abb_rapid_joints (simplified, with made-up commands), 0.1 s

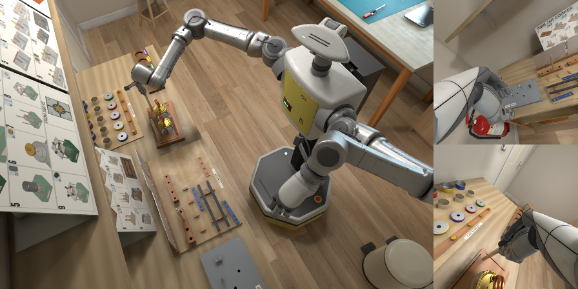R joints 77 73 -82 96 65 -98 124, 674 -506 1032, 0 0 -100, 10 -100 0, 0, tips 17 41 133, 25 52 134, 7 62 136, -11 47 60. L joints 47 115 -8 144 100 -81 75, 427 360 1255, 0 0 -100, -96 -27 0, 35, tips 14 -25 134, 26 -77 136, 7 -77 135, -11 -43 71. Torso joints 726. Base. Camera 659 554 2061, -15 -50 -85, -90 42 -8
T_ROB_R: MoveAbsJ [77.3,73.0,-81.5,95.9,65.1,-98.3,123.5], v10, fine, tool0;
T_ROB_R: g_MoveTo 0.0;
T_ROB_R: Set_thumb [17.0,40.9,133.4];
T_ROB_R: Set_index [25.1,52.3,133.9];
T_ROB_R: Set_middle [7.3,61.9,136.5];
T_ROB_R: Set_ring [-11.1,46.8,60.3];
T_ROB_L: MoveAbsJ [47.0,115.1,-8.4,144.3,99.7,-81.4,75.0], v10, fine, tool0;
T_ROB_L: g_MoveTo 35.4;
T_ROB_L: Set_thumb [14.4,-25.1,134.3];
T_ROB_L: Set_index [25.8,-76.8,135.7];
T_ROB_L: Set_middle [7.3,-76.7,135.2];
T_ROB_L: Set_ring [-10.7,-43.4,71.2];
Set_torso [725.8];
Set_base [0.0,0.0,0.0];

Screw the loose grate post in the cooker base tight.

T_ROB_R: MoveAbsJ [77.2,73.4,-81.5,96.4,65.2,-98.3,123.5], v20, fine, tool0;
T_ROB_R: Set_thumb [16.0,43.9,132.4];
T_ROB_R: Set_index [24.5,51.9,133.4];
T_ROB_R: Set_middle [7.3,58.9,135.5];
T_ROB_R: Set_ring [-11.1,46.9,60.3];
T_ROB_L: MoveAbsJ [47.1,115.4,-8.6,144.4,99.8,-81.2,74.9], v20, fine, tool0;
T_ROB_L: g_MoveTo 35.1;
T_ROB_L: Set_thumb [13.8,-25.1,134.3];
T_ROB_L: Set_index [25.8,-75.9,135.6];
T_ROB_L: Set_ring [-10.6,-43.4,71.3];
Set_base [-0.2,0.0,0.0];
